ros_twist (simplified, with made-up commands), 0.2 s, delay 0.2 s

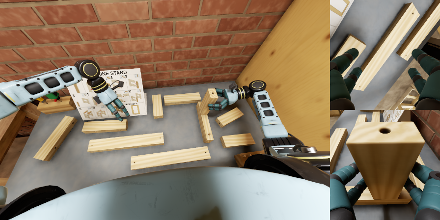R 452 -305 926, 10 90 -42, 99 -11 0, 56, tips 19 -36 130, 19 37 131, -19 37 131, -19 -36 131. L 421 174 966, -32 -24 -92, -73 -56 40, 84, tips 19 50 131, 19 -50 131, -19 -49 131, -19 50 131. Base. Camera 118 -7 1449, 51 -7 -86, -13 -99 0

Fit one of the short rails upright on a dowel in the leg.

right_twist: {linear: {x: 0.002, y: -0.003, z: 0.008}, angular: {x: 0.00, y: 0.00, z: 0.00}}
right_gripper: {position: 0.061}
right_thumb: {thumb_x: 0.002, thumb_y: -0.050, thumb_z: 0.005}
right_index: {index_x: 0.000, index_y: 0.068, index_z: 0.010}
right_middle: {middle_x: 0.000, middle_y: 0.068, middle_z: 0.010}
right_ring: {ring_x: 0.000, ring_y: -0.069, ring_z: 0.010}
left_twist: {linear: {x: 0.003, y: -0.003, z: -0.001}, angular: {x: 0.00, y: 0.00, z: 0.00}}
left_gripper: {position: 0.084}
left_thumb: {thumb_x: 0.000, thumb_y: 0.000, thumb_z: 0.000}
left_index: {index_x: 0.000, index_y: 0.000, index_z: 0.000}
left_middle: {middle_x: 0.000, middle_y: 0.000, middle_z: 0.000}
left_ring: {ring_x: 0.000, ring_y: 0.000, ring_z: 0.000}
cmd_vel: {linear: {x: 0.000, y: 0.000}, angular: {z: 0.00}}
